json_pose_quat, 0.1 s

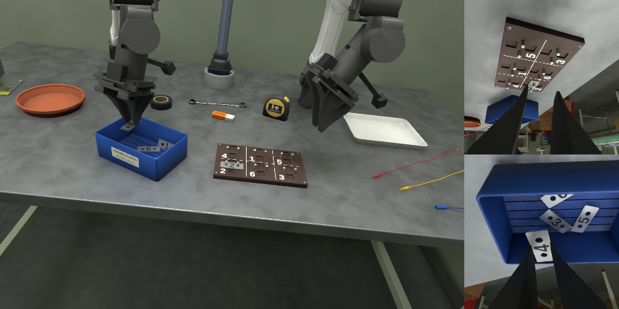R 449 -121 884, 31 -13 -94, 19 98 -7, 19. L 405 272 915, 25 -49 -84, 96 26 13, 28. Camera 1008 119 1228, -82 -3 -58, -12 99 11
{"right": {"position": [0.449, -0.121, 0.884], "rotation": [0.162, 0.090, 0.981, -0.050], "gripper": 0.019}, "left": {"position": [0.405, 0.272, 0.915], "rotation": [0.261, 0.598, 0.748, -0.120], "gripper": 0.028}}

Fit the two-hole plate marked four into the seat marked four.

{"right": {"position": [0.445, -0.108, 0.887], "rotation": [0.165, 0.030, 0.985, -0.039], "gripper": 0.014}, "left": {"position": [0.405, 0.271, 0.915], "rotation": [0.260, 0.598, 0.748, -0.120]}}
